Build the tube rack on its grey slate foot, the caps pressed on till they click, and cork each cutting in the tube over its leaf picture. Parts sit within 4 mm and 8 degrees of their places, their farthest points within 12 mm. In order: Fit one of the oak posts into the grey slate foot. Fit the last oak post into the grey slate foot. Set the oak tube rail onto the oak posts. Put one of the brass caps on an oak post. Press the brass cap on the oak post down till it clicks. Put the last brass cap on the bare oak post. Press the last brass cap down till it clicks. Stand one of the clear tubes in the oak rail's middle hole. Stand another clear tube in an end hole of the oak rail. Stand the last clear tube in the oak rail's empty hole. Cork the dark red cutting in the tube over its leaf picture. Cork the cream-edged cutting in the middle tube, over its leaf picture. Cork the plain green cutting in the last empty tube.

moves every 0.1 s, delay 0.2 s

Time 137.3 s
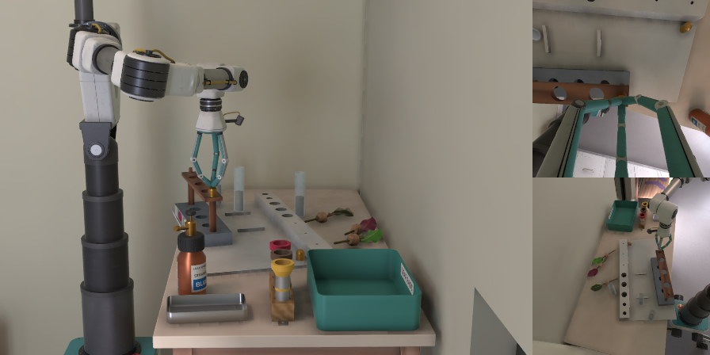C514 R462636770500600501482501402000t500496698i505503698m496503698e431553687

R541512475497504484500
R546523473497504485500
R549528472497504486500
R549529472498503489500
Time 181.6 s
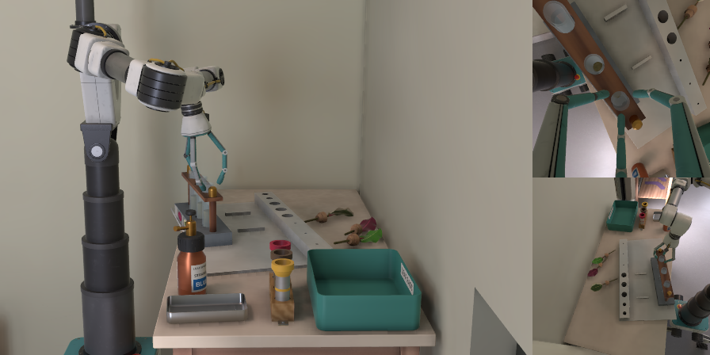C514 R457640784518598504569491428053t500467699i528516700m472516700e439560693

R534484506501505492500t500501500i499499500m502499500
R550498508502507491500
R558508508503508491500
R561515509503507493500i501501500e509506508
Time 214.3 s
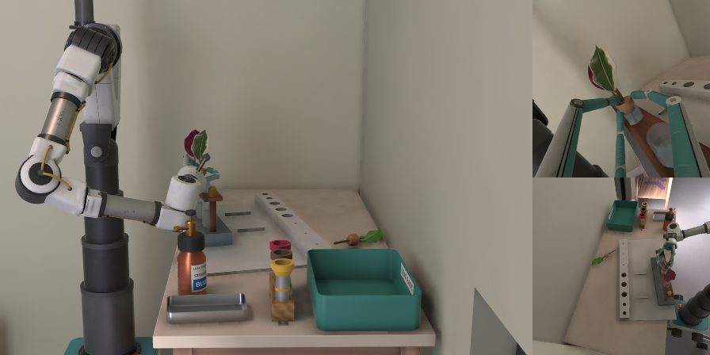C514 R449634804504502600546589496026t500492699i524514700m479509699e361619710

Rt500482500i509505500m488509501
R500499501t500482500i507504500m486511501
Ri503502500m486512501
Ri498500500m498502500
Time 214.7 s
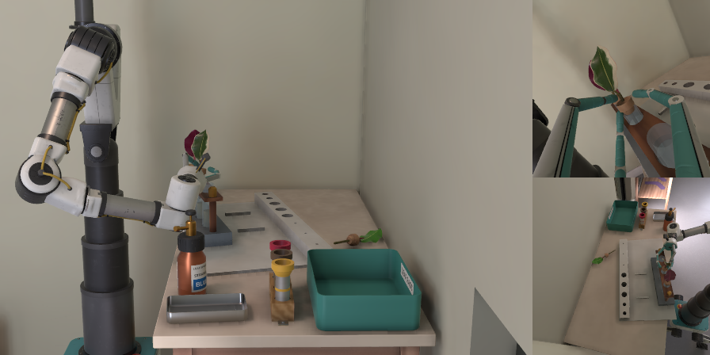C514 R449634804504502600546589496039t500482699i529516700m476511698e361619710

Ri497499500m504497500
Ri496498500m507495500
Ri496498500m506496500
Ri496498500m505497500
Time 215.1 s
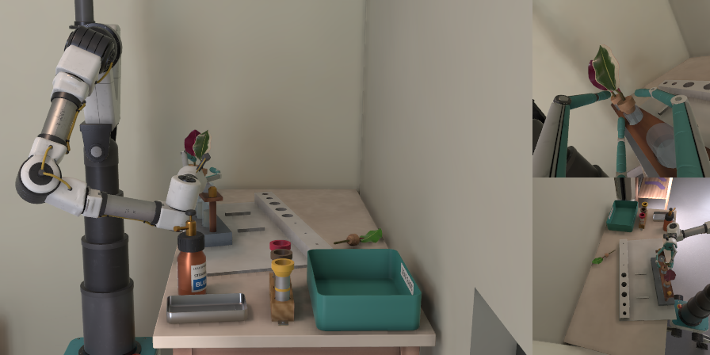C514 R450634804504502600546589496057t500470699i531518700m466519699e361619710

hold
R499498500497499499500m502499500
R500498499493497499500
R500496498488495498500
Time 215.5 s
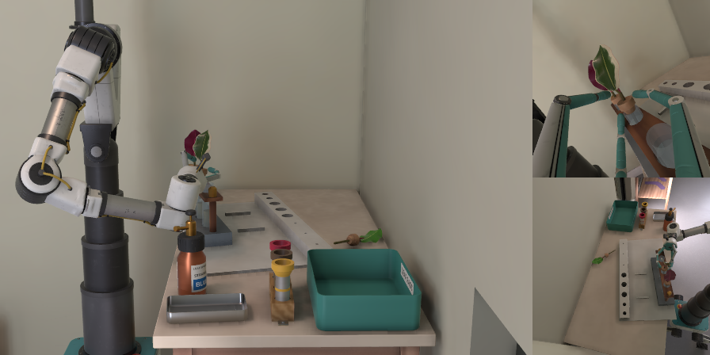C514 R450634804504502600546589496048t500470699i527516700m473515700e361619710

R501495497484494498500
R500494496481493497500
R500493496479493497500
R500493496479493497500
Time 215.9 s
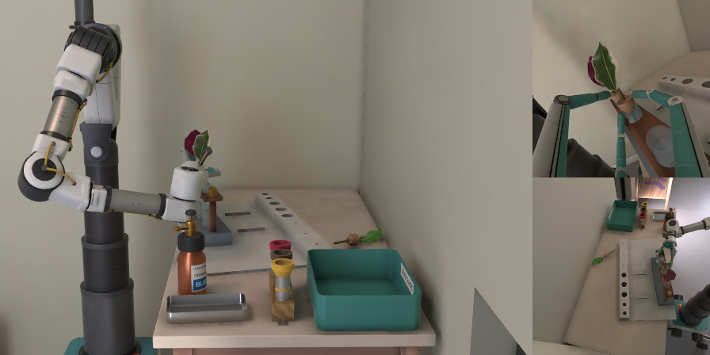C514 R449634803500514599548587488048t500470699i526515700m474515700e365615704

R500493497479493497500
R500493497479493497500
R499493497479492497500
R499493497479492497500
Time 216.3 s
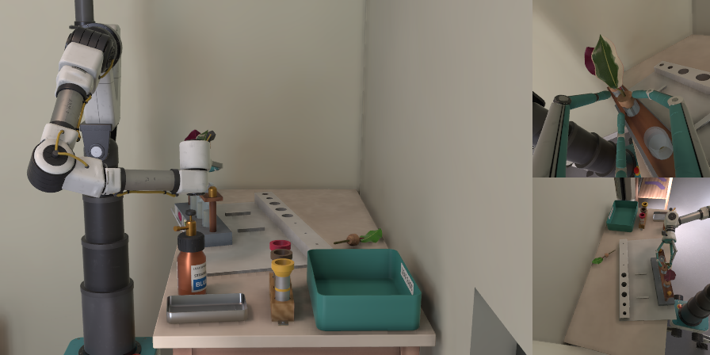C514 R449634801493538592553580472048t500470699i526515700m474515700e375606694

R499493497479493498500
R499492498479493497500
R499492498479493497500
R499491499479493497500
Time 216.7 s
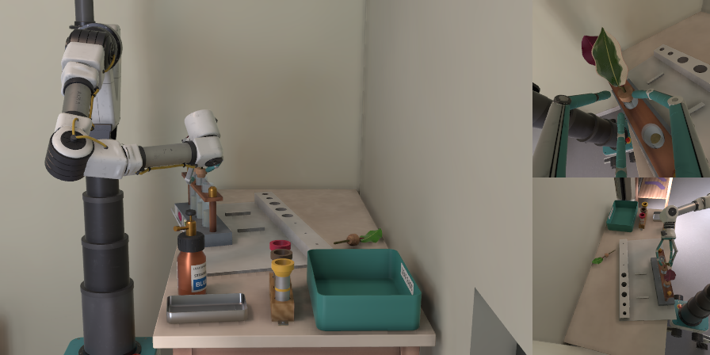C514 R449633798487560579559569458048t500470699i526515700m474515700e388597688

R498491499479493497500
R499489502479493497500
R499489504479493497500
R500490509479493497500
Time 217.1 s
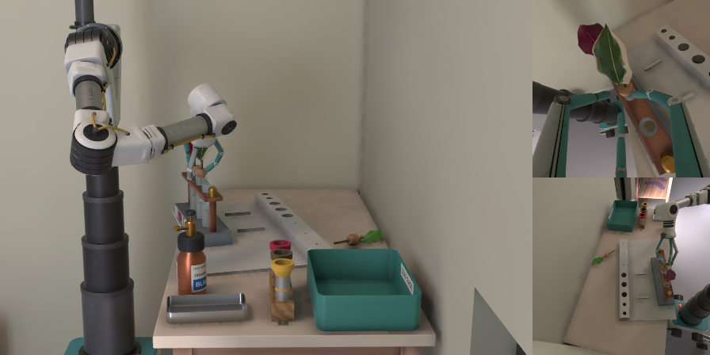C514 R448632796484578561566554448048t500470699i526515700m474515700e402594689

R501491512479493496500
R501493515479493496500e561500535
R501494517479493495500e562492535
R501495518479493494500e561485536
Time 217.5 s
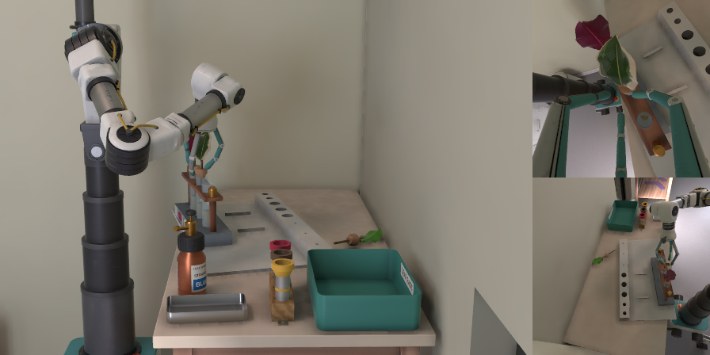C514 R449630796483591538572538442047t500470699i526515700m474515700e421597698

R501496519480493493500e557481538
R501498519483494492500e549478535
R501500518487496491500t500502500i497498500m502499500e539478529
R500502514491497492500t500507500i493495500m507496500e527481518
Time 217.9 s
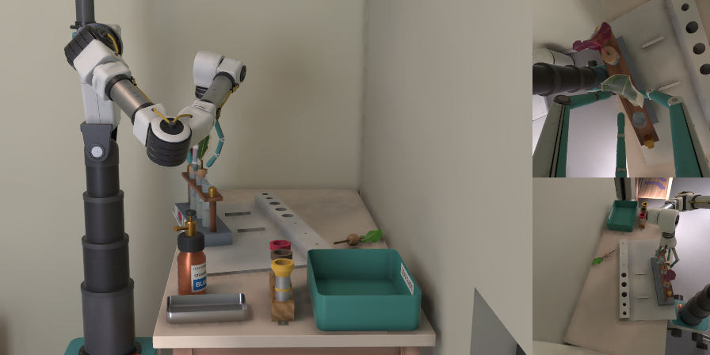C514 R450629800488598513579518442047t500470699i526515700m474515700e443594712

R499503510495498493500t500511500i489493500m511494500e516485509
Rt500511500i490494500m510494500
Rt500504499i494497498m505497498
R498500501500500499500t500501500i498499499m501500500
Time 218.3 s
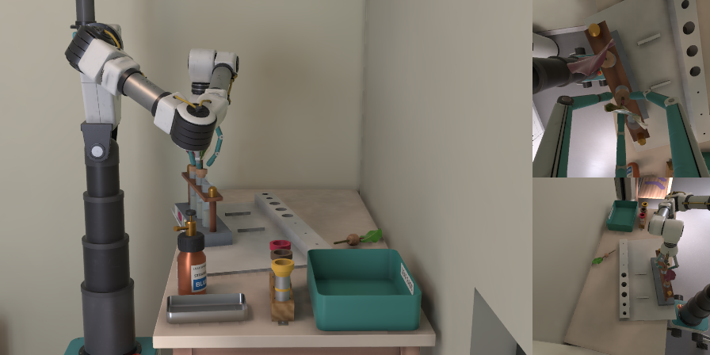C514 R451630804498600500583502444032t500477699i519511700m480511700e455587722

R499499501t500501500i498499500m501500500
Rt500505499i493496499m506497499
Rt500500501i500500501m501500500
Rt500501500i499500500m501499500
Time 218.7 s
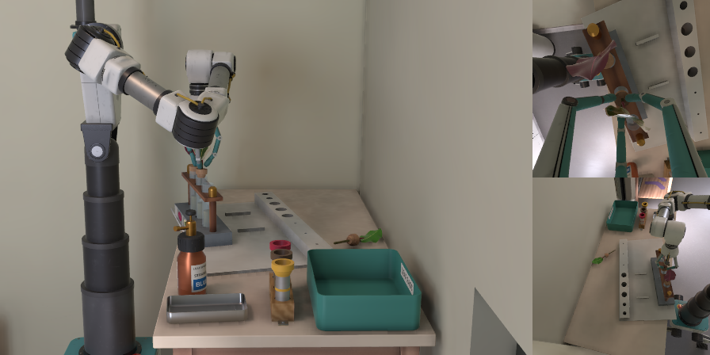C514 R451630805500600500583500444021t500482699i513508699m485509699e455586722

Rt500500501i504502501m498501501
R498499501t500501500
hold
hold
hold
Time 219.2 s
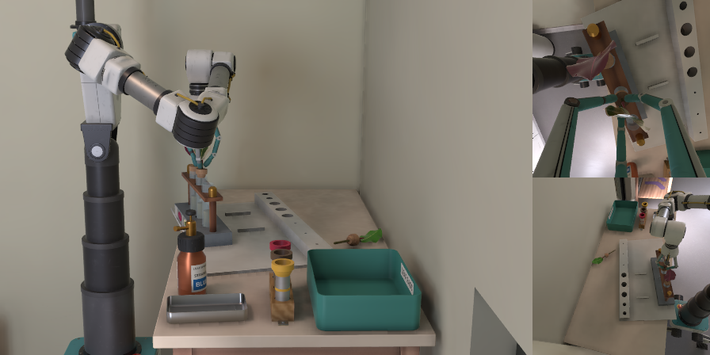C514 R451630805500600500583500444017t500485699i513507699m487507699e455586722

R499501501e499496495
R500504501e499493493
R500506501e499491492
R499508501e498492492
R499508502e499491492
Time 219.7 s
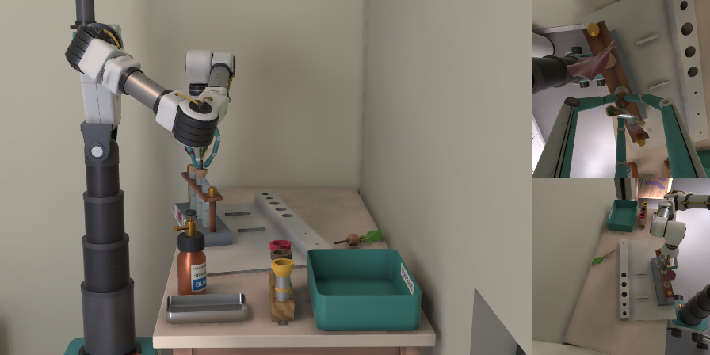C514 R451631805500600500583500444017t500485699i513507700m487507699e456585721

R499509502e499491492
R499510501e498492492
R499511501e497494492
R498511501i501501501m500501501e497494492
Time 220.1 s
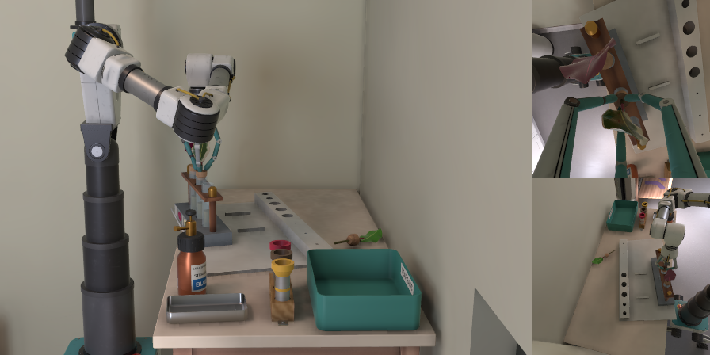C514 R451633805500600500583500444017t500485699i513507699m487507699e456582720

R498513501e497496493
R498514501t500503499i498499500m502499500e496499493
Rt500507498i493496498m507496498
R499513501i492495498m508496498
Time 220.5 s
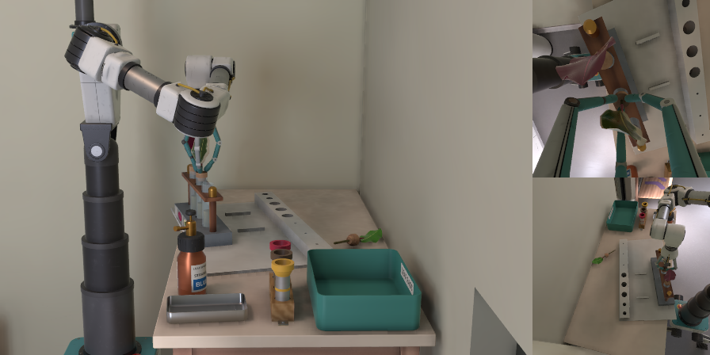C514 R451634805501600500583499444017t500485699i513507698m486508698e457579719

Rm507496499
hold
hold
hold
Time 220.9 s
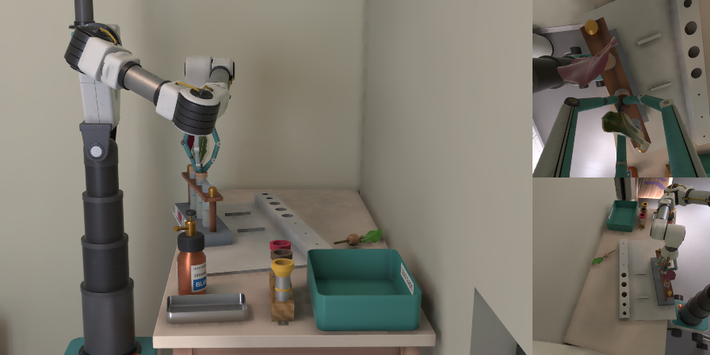C514 R450635805500600500583500444008t500488697i508506696m492506696e457578719

hold
hold
hold
hold
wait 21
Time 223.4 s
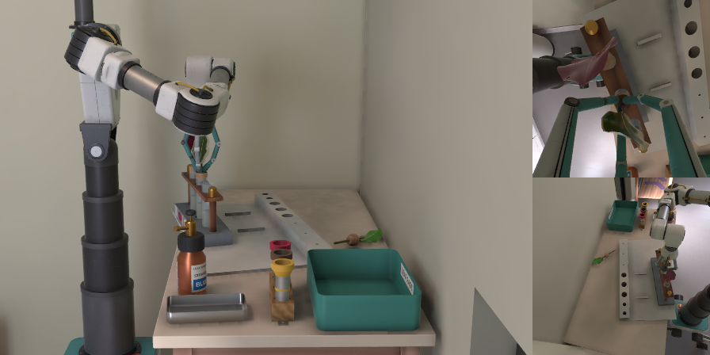C514 R450635805500600500583500444008t500488697i508505696m492505696e457578718

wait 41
R500506500t500503500m502498501e498498497
R500502500t500501500i499499500m501499500e500494497
R500498500t500499500i500501500m500501500e501492497
R500496501i501501500m499501500e501493497
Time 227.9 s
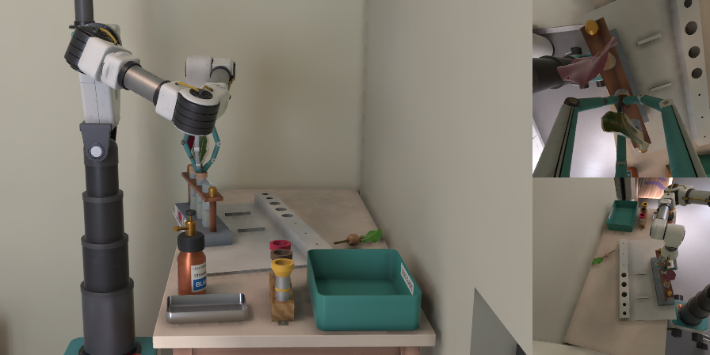C514 R451635805500600500583500444008t500488697i508505696m492505696e457578718

R499493501t500498500i502501500m498502500e502490498
R498492501t500497500i502501500m498501500e502488497
R498492501t500493501i506504501m494504501e502486496
R499493501t500487501i513507502m487507502e502486496
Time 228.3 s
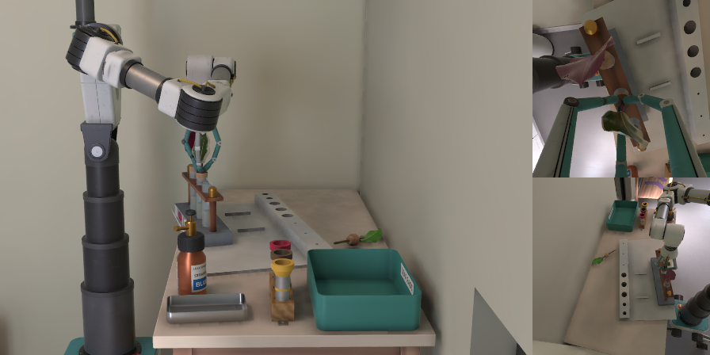C514 R451634805500600500583500444011t500487697i509506696m491506696e458575718

R500493501500502500500t500487501i514507502m487507502e500490494
R502493501501504500500t500491501i510505502m490505502e498493494
R506494501502509499500t500496501i505503501
R512496500503513498500
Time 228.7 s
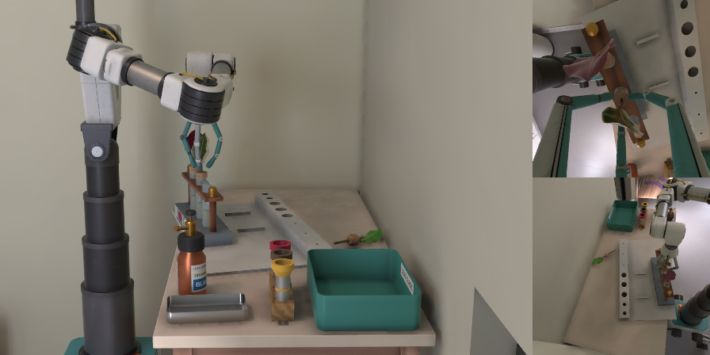C514 R451631805500600500583500444038t500474698i521513698m479513698e460571718

R517498499503518497500m499501500
R521500499504521496500i501500500
R523502499504523495500
R525503498504523495500
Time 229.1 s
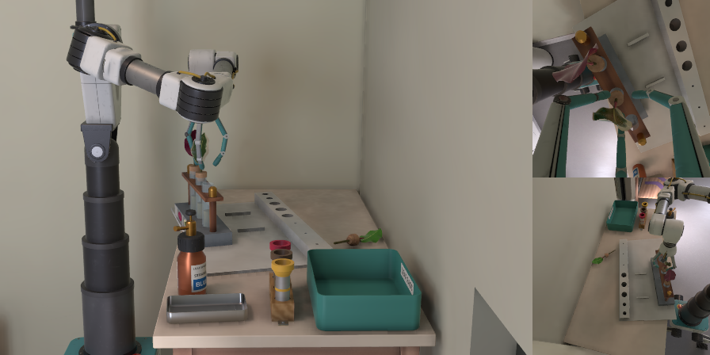C514 R455630805502600503574501433047t500470699i526515699m474515699e458570716

R526504498504523496500
R527505498504523496500
R528506497504523496500
R529506497503523495500
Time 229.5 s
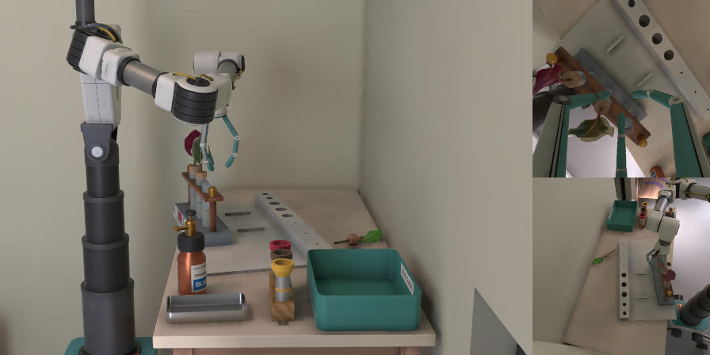C514 R464631804508600506553501415048t500470699i526515699m474515699e456571713

R531507496503523495500
R533507497503523495500
R535508496503523496500
R536509495503523495500
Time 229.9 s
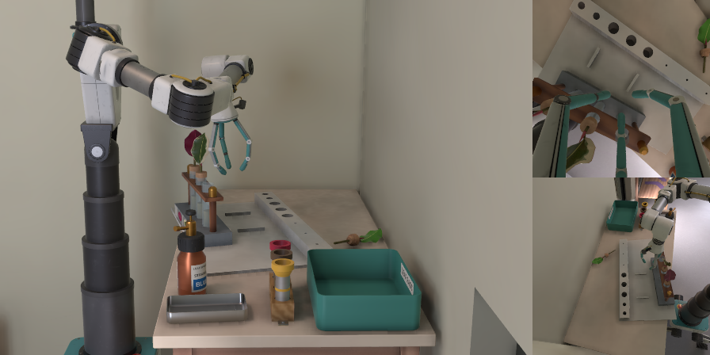C514 R475633803514599507528503404048t500470699i526515699m474515699e454572711

R538510494502523495500
R540511494502523495500
R543511493501523495500
R546512492501524495500
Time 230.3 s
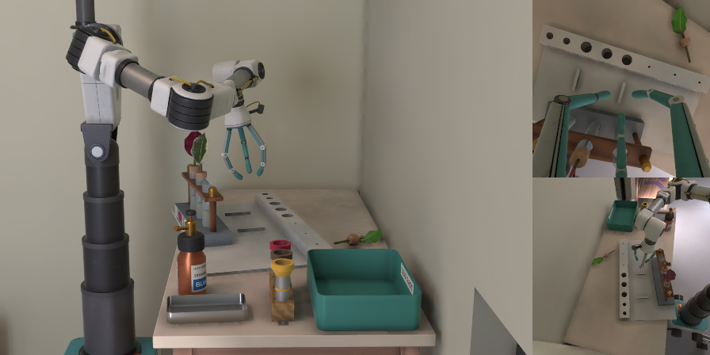C514 R488637801521598506501506400048t500470699i526515699m474515699e453574711

R549513491501524495500
R552514490501524496500
R554516488500523496500
R555516486500523497500
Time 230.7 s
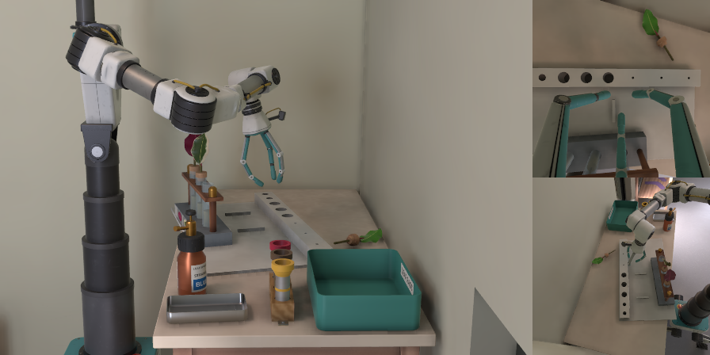C514 R504641798527596501473508404048t500470699i526515699m474515699e455576715

R555517485499523497500
R555517484499524498500
R554517483499524498500
R553517483499524499500
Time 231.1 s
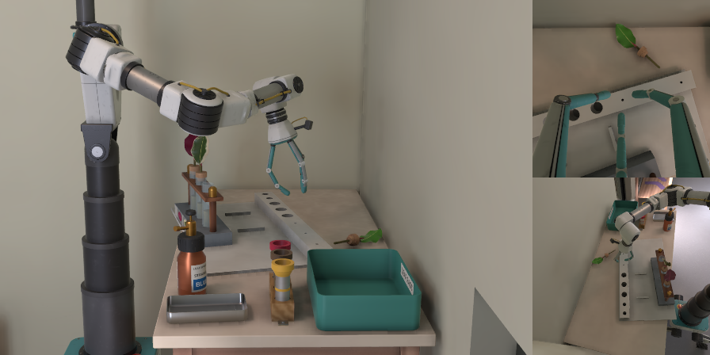C514 R524647793529596493448509415048t500470699i526515699m474515699e459578721

R550517483499523500500
R547517482499523501500
R543517482499523502500
R538517482499523502500
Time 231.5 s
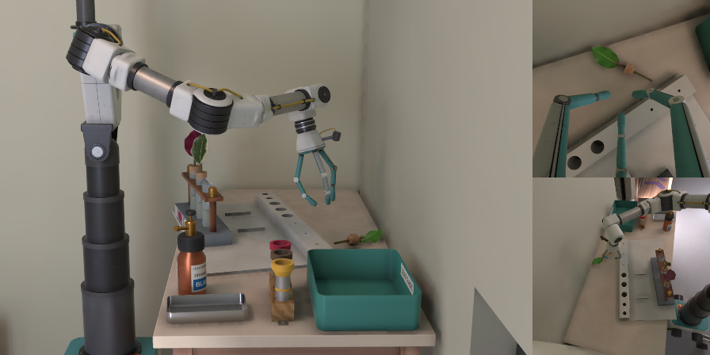C514 R543653787525595484426509434048t500470699i526515699m474515699e464579732

R531517484499521502500
R523516487499518502500
R514514490499513502500
R507511494499509501500
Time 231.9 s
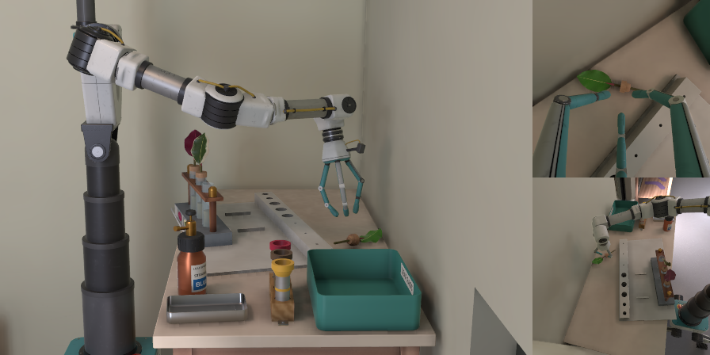C514 R557660780516596477410505456048t500470699i526515699m474515699e470578748

R503506497499505500500
hold
hold
R498498501
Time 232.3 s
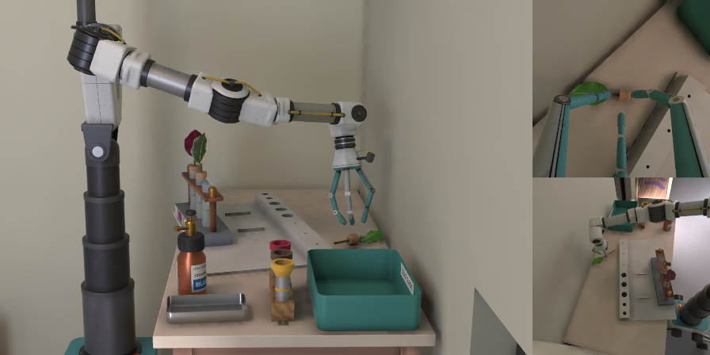C514 R560665777511596475405502468048t500470699i526515699m474515699e473576758

hold
R498498501
hold
hold
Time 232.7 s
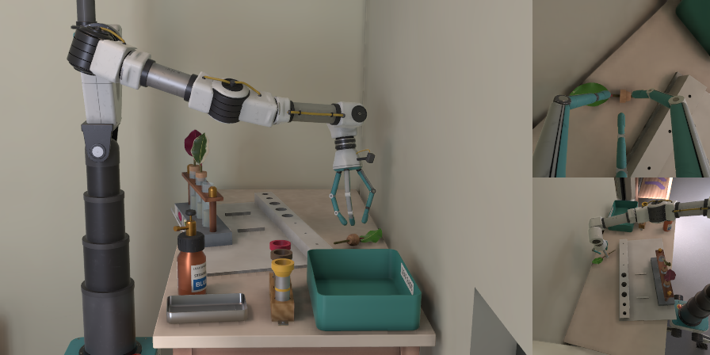C514 R561665777511596474405503469048t500470699i526515699m474515699e473576758

hold
R498497501
hold
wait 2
R500508498
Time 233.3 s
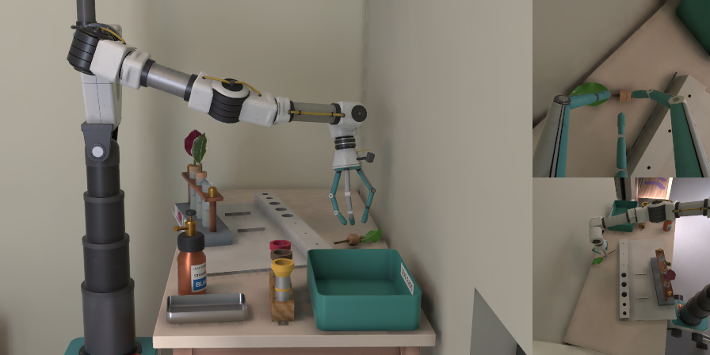C514 R560664777511596474405503469048t500470699i526515699m474515699e473576757

R501517496
R501525494
R502525495500500500500t500503500i498499500m502499500
R501521495t500505500i496498500m503498500
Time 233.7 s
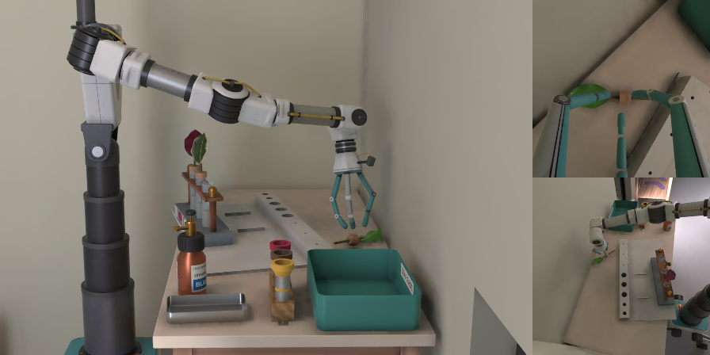C514 R561668776511596474405503469048t500470699i526515699m474515699e473577759

R500516497500500500500t500505500m503498500
R499509498t500505500i497498500m503498500
Rt500505500i497498500m503498500
Rt500505500i497498500m503498500
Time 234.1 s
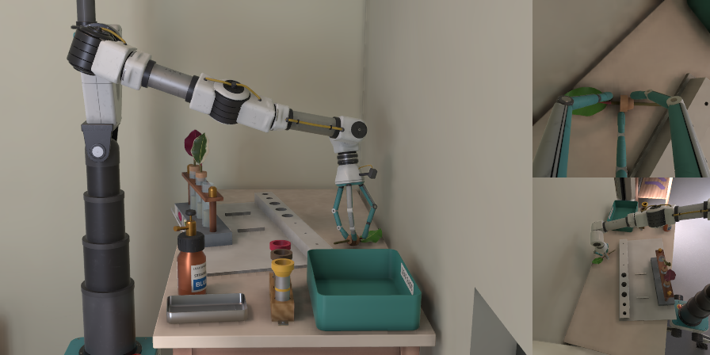C514 R562676774511596475405502469040t500475699i523513699m477514699e473578765

Rt500505500i501501500m499500500
Rt500505500
Rt500505500i501501500m499501500
Rt500505500
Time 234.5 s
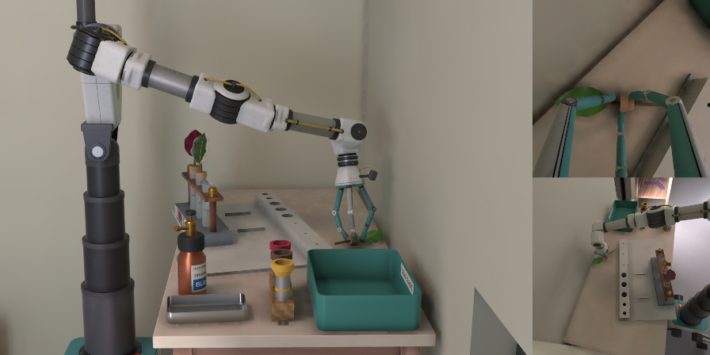C514 R562676774511596475405502469034t500482699i522513699m477513699e473578766

Rt500505500
Rt500505500
Rt500505500
Rt500505500
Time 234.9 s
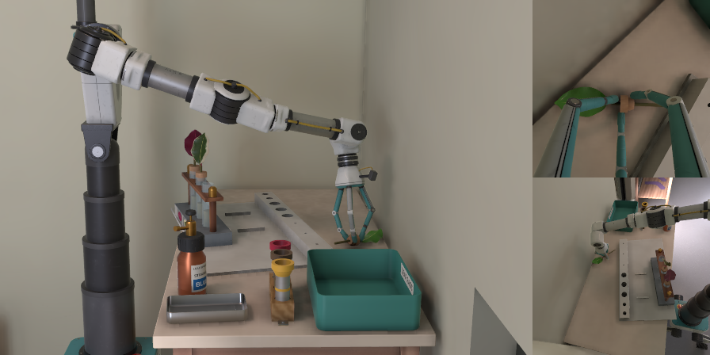C514 R562676774511596475405502469031t500488699i523513699m477513699e473578766

Rt500505500
Rt500505500
Rt500502499i498499500m503498500
Rt500505497i492496498m508494498
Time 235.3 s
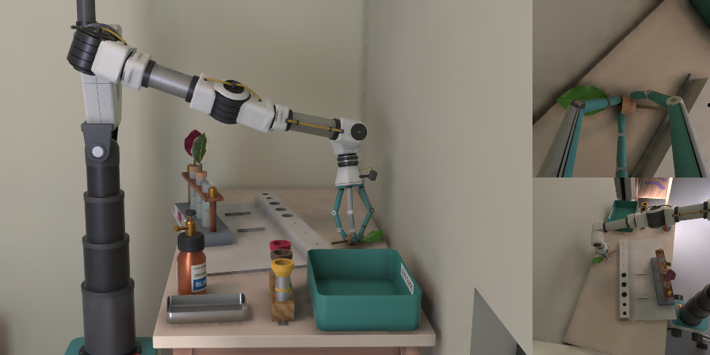C514 R562676774511596475405502469028t500493700i523513699m476515699e473578766

Rt500506497i491495498m510494497
Rt500507498m510494497
hold
hold
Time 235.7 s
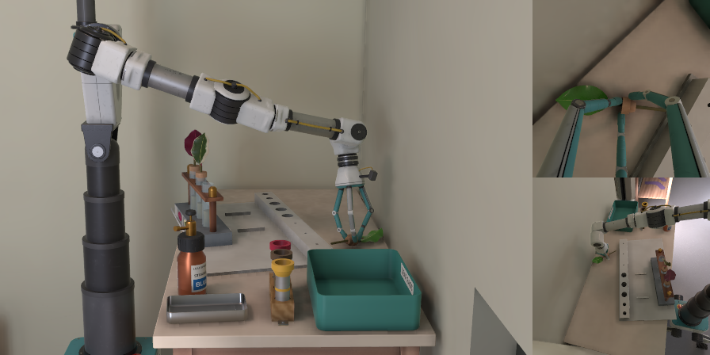C514 R562676774511596475405502469024t500495698i520511699m477514699e473578766

hold
R497498500
hold
hold
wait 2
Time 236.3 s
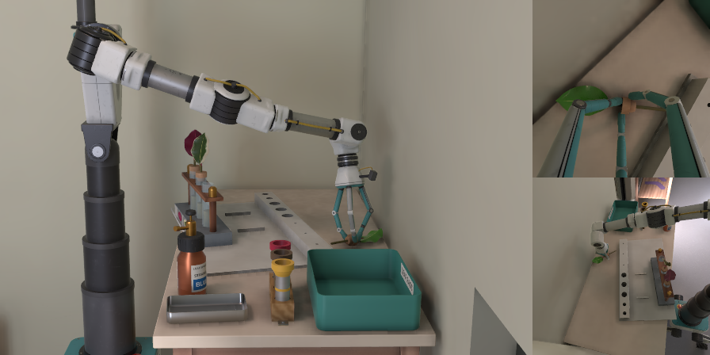C514 R562676774511596474405502469023t500496699i520511699m477514699e473579765

R497488501500499501500
R496479501500497502500
R494472501499493506500
R489472501499489510500
R484471502499485513500
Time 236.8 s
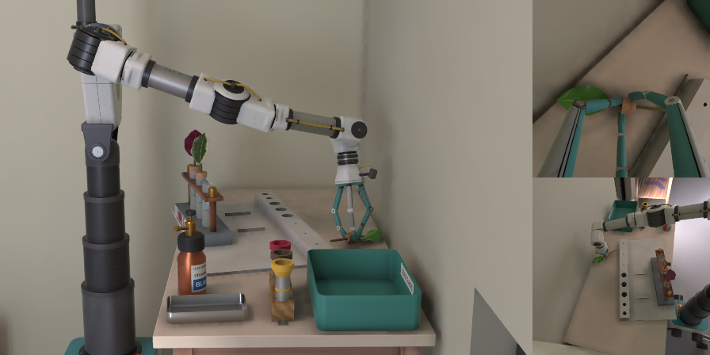C514 R562674774510596475405501468023t500496699i520511699m477514699e473578763

R480471502501483513500
R477473501503482513500
R475474500505482513500
R474475500506482513500
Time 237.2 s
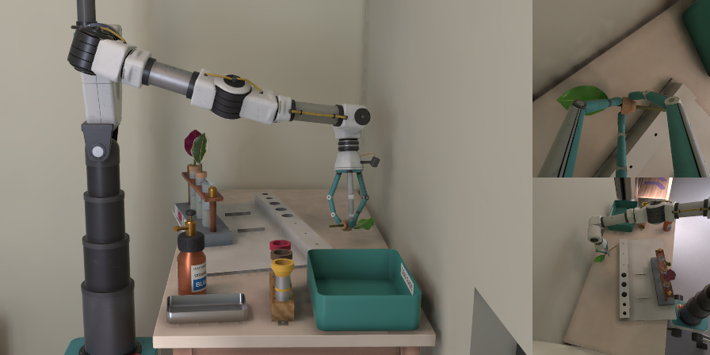C514 R557665774502597474412489454023t500496699i520511699m477514699e474574761

R473475500507482512500
R474476501509482511500
R473478501510482511500
R474479501511483510500
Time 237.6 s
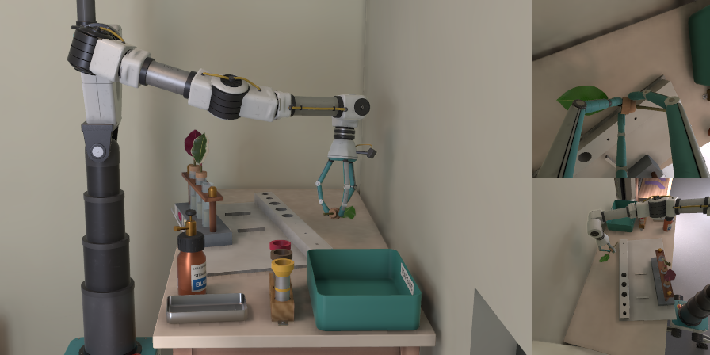C514 R548656774492598480427481435023t500496699i520511699m477514699e473573752

R474480501512483510500
R474480501513484510500
R473481501513484510500
R473482501513484509500
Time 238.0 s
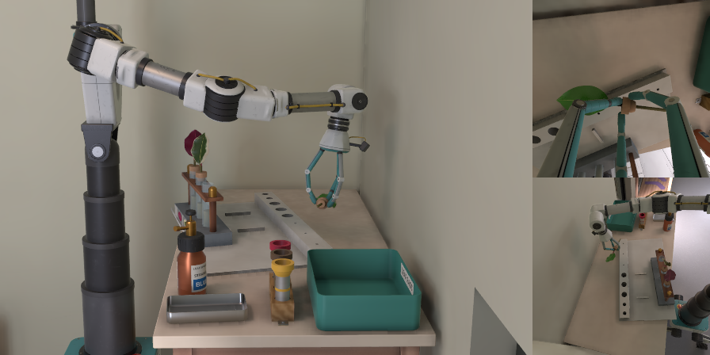C514 R539649775484598489445482419023t500496699i520511699m477514699e470573743

R474482501514484509500
R474482501515485509500
R474483501515485509500e496498488
R474483501515485509500e495495487
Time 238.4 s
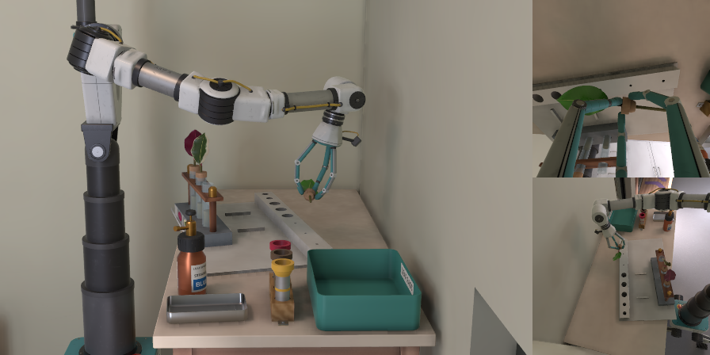C514 R530643775474597501463491407023t500496699i520511699m477514699e468574736

R474484501515486509500e496494488
R474484501516486509500e496494488
R473484502516487509500e496495489
R473484502517487509500e496495489
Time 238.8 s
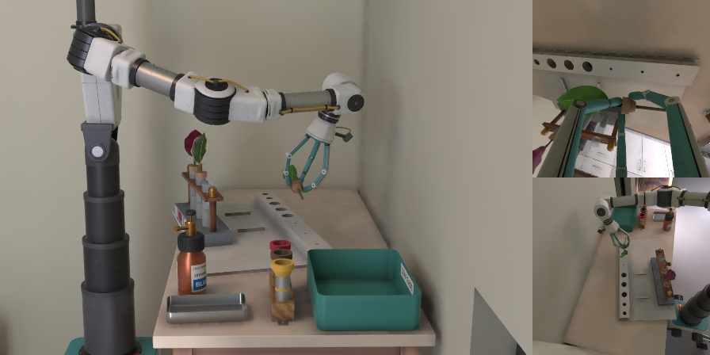C514 R520638776462592512481505402023t500496699i520511699m477514699e466573731

R472485503517487510500e495496491
R471486502517488510500e496498491
R471486503518489510500e495499491
R470485503518490510500e494500490
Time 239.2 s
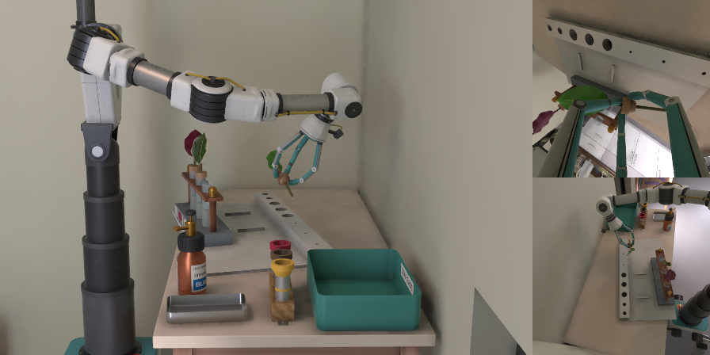C514 R511632777450584522495523403023t500496699i520511699m477514699e464571726

R469485503519490510500e494500490
R468486503519491510500e492499488
R467487503519493510500e491500486
R466487504519495510500e489503485
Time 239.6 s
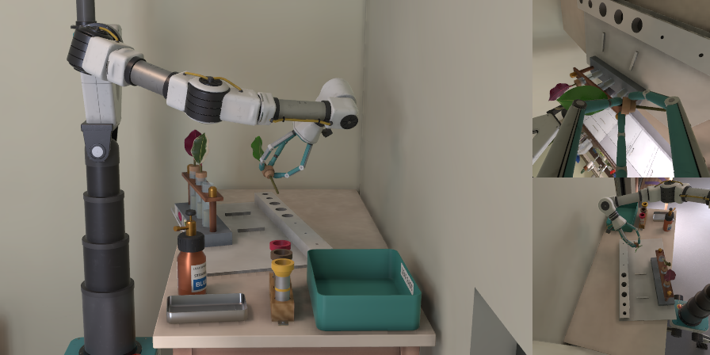C514 R500626778437571531504543410023t500496699i520511699m477514699e462571722

R465487504520496511500e486506484
R464488504520499511500e484507481
R463489504520501511500e480511479
R463490504520504511500e474514476
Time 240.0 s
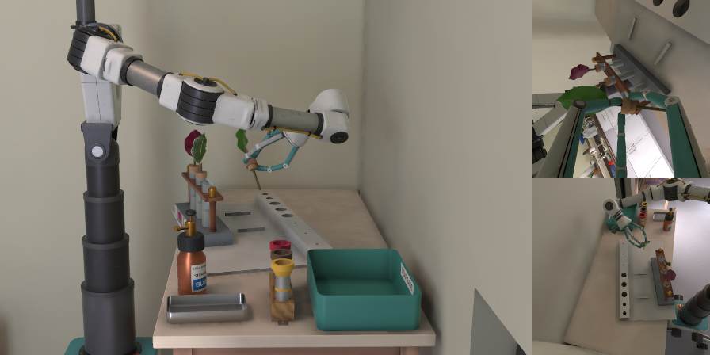C514 R488621779427555541504562422023t500496699i520511699m477514699e458571716

R463491504520506511500
R464493504519509510500
R465495504518511510500
R466497504516513509500
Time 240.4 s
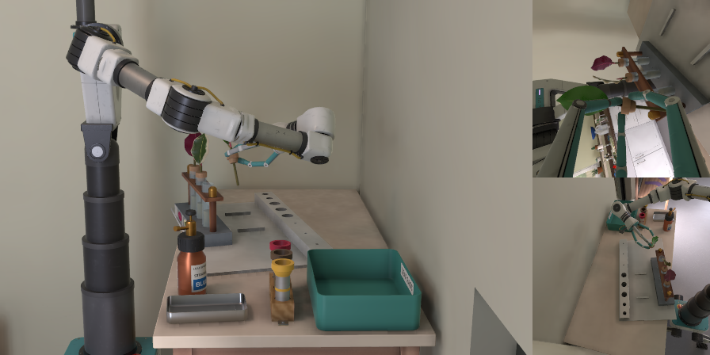C514 R475616781422534553492579439023t500496699i520511699m477514699e450575708

R468499503515514509500
R473501503512514508500
R478504503510513507500
R485506502507511505500
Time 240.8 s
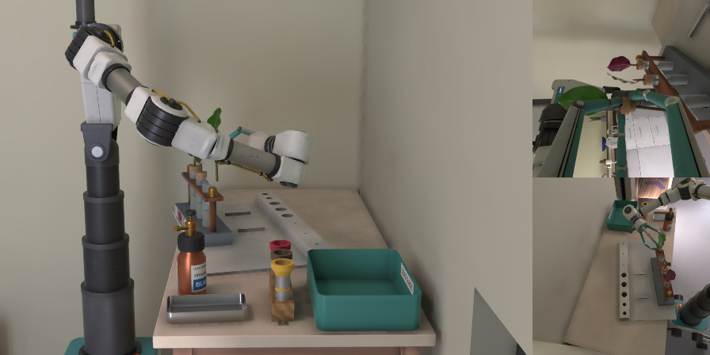C514 R464614783428513569476587458023t500496699i520511699m477514699e436581698

R490506502505508503500
R495504501
hold
hold
